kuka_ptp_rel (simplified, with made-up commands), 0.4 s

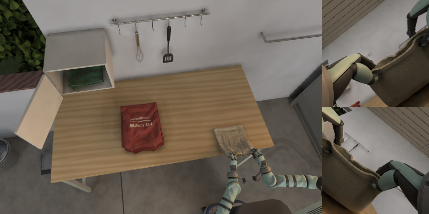R joints 36 38 -76 108 -43 -85 137, 471 -71 916, 87 22 -45, 46 1 89, 1, tips 14 33 104, 18 47 105, 5 47 104. L joints 1 12 -35 107 81 33 -89, 469 68 915, 87 -20 -45, -46 0 -89, 0, tips 14 -35 103, 18 -47 105, 4 -47 104. Torso joints 283. Base. Camera 145 582 2335, 46 -7 -89, -15 -99 0

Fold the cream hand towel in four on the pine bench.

R: PTP_REL {A1 1.05, A2 3.75, A3 4.36, A4 14.98, A5 14.61, A6 -2.63, A7 -12.09}
R: GRIP(0.2)
L: PTP_REL {A1 1.28, A2 2.33, A3 -1.77, A4 14.67, A5 29.71, A6 10.26, A7 -34.96}
